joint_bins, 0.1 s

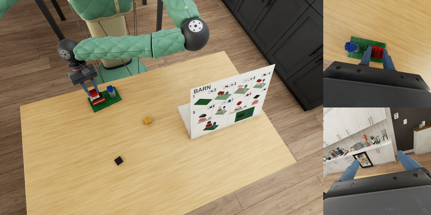R joints 56 56 -9 131 46 -76 -136, 689 -380 678, 99 15 -7, 14 -98 -14, 110. L joints 83 4 -102 116 -127 97 121, 553 -215 114, 48 6 -87, 12 -99 0, 30. Torso joints 678. Camera 1038 -111 857, -35 21 -91, 39 92 6

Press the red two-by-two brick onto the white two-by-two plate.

128 128 128 128 128 128 128 255 128 128 128 128 128 128 128 45 128
